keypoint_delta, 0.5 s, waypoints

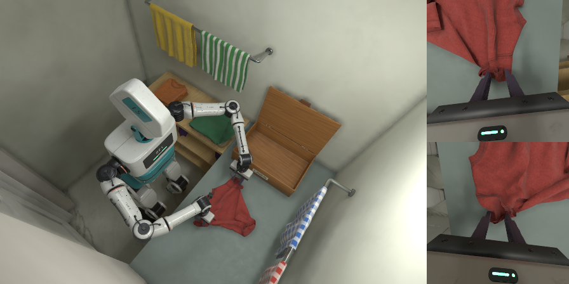R -5 1470 352, -6 100 -7, 80 0 -60, 41. L 214 1473 601, -5 100 -7, -80 0 60, 40. Base. Camera 2303, 4 86 51, 100 -5 0

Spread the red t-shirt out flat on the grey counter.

R500486500497501504504501499 L499485499495501503502501498 B500500500
